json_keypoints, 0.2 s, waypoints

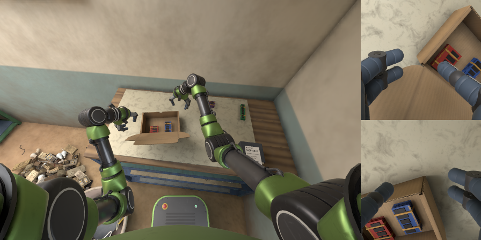R 688 5 973, 7 7 -100, -19 -98 -8, 64, tips 0 -41 145, 12 40 146, -12 40 147. L 503 272 1042, 26 1 -97, 62 -77 16, 40, tips 0 29 145, 12 -28 147, -12 -28 147. Base. Head 0 56. Camera 105 1 1670, 56 0 -83, 0 -100 0
{"right": {"points": [678.6, -2.7, 1092.0, 695.7, 46.0, 975.9, 679.4, -35.7, 969.3], "thumb": [0.0, -41.2, 145.5], "index": [11.5, 39.6, 146.4], "middle": [-11.5, 39.5, 146.5]}, "left": {"points": [472.1, 270.9, 1157.7, 521.8, 248.7, 1046.7, 484.6, 294.5, 1037.0], "thumb": [0.0, 28.6, 145.3], "index": [11.5, -28.3, 146.5], "middle": [-11.5, -28.4, 146.8]}, "base": [0.0, 0.0, 0.000], "head": [0.000, 0.979]}

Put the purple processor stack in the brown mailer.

{"right": {"points": [714.9, -80.5, 1091.8, 739.5, -34.7, 975.8, 715.5, -115.0, 969.4], "thumb": [0.0, -40.9, 145.4], "index": [11.5, 39.9, 146.4], "middle": [-11.5, 39.9, 146.6]}, "left": {"points": [472.1, 272.1, 1157.8, 521.9, 248.9, 1047.0, 484.5, 294.9, 1036.9], "thumb": [0.0, 27.9, 145.0], "index": [11.5, -29.1, 146.9], "middle": [-11.5, -29.2, 147.2]}, "base": [-0.1, -0.4, 0.000], "head": [0.002, 0.978]}
